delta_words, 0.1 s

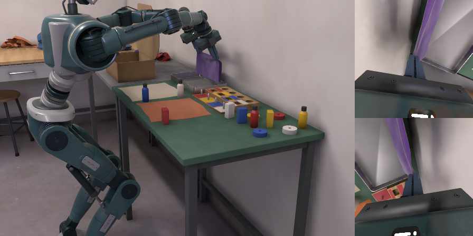R 180 369 1871, 40 90 18, 83 -44 34, 2. L 110 367 2049, 40 90 17, -83 43 -35, 2. Base. Camera 1305, 0 34 94, 100 1 0

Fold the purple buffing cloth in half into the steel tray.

R right 4 down 14 away 3 tipaway 1 tipright 1 close 2 L right 5 down 13 away 4 tipaway 1 tipright 1 close 2 B500500500
